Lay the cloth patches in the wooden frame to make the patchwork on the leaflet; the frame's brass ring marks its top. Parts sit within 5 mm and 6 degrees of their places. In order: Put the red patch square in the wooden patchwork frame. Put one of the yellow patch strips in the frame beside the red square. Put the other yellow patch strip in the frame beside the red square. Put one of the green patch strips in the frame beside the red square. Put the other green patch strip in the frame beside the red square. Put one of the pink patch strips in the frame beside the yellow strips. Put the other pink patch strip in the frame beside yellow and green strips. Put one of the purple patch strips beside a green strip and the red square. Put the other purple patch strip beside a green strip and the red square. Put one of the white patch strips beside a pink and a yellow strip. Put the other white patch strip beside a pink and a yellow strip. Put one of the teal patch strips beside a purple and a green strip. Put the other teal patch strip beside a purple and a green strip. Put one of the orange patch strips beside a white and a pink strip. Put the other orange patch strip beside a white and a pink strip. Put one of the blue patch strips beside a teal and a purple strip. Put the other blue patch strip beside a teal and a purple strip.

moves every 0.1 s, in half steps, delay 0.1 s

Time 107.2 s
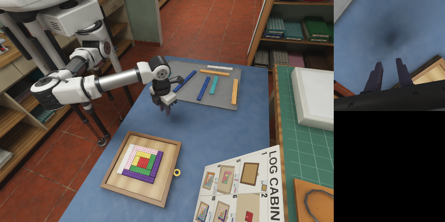C551 R487640367499600499565500424028e402583343

R573500582501528498500
R574500584501526498500
R573500586500526500500
R574500584500528500500
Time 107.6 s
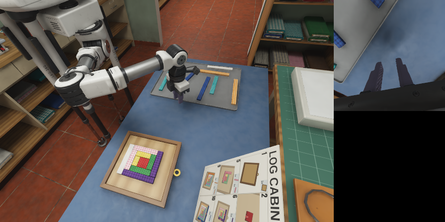C551 R504641387499600499546500411028e423581346

R574500584501528498500
R572498583501528498500e597500537
R572500583501526498500e595502543
R574500584501526498500e592502549
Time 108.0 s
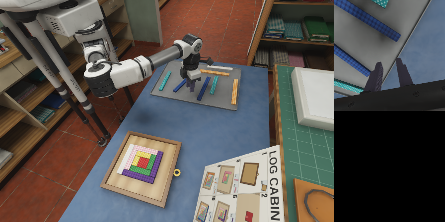C551 R517640402499600499529500404028e444580354

R574500584501528498500
R574500584500528500500
R574500584500526500500
R573498586501526498500
